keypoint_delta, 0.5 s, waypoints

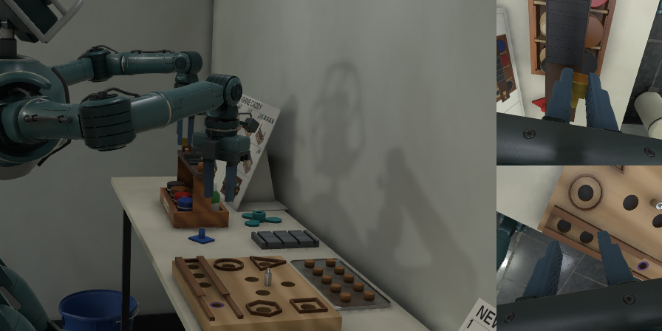R -39 386 1543, 1 100 1, 85 0 -52, 39. L -152 382 2095, -1 100 -1, -99 -1 -13, 15. Base. Camera 574, 1 21 98, 100 -5 0

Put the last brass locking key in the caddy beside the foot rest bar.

R500500500496500502504500497 L512523526516500501486500501 B500500500
